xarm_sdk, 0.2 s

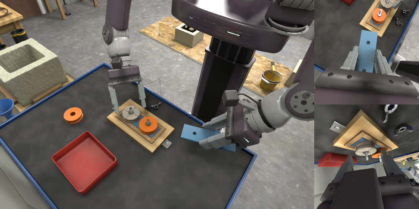R 514 -62 62, 37 55 -75, -82 57 0, 75. L 482 188 110, 23 -55 -80, -93 -37 -2, 44. Base. Camera 773 251 532, -51 -41 -75, -64 77 2
right.set_servo_cartesian([513.6, -62.4, 61.6, 179.6, 41.5, -124.7])
right.set_gripper_position(676)
left.set_servo_cartesian([482.1, 187.9, 110.0, -178.9, -36.8, -68.8])
left.set_gripper_position(394)
base.move(0.0, 0.0, 0.0)

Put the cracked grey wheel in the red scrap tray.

right.set_servo_cartesian([517.3, -56.2, 48.0, 179.4, 42.3, -124.9])
left.set_servo_cartesian([481.7, 187.9, 110.8, -178.9, -36.9, -68.8])
left.set_gripper_position(303)
base.move(-0.1, -0.2, 0.0)
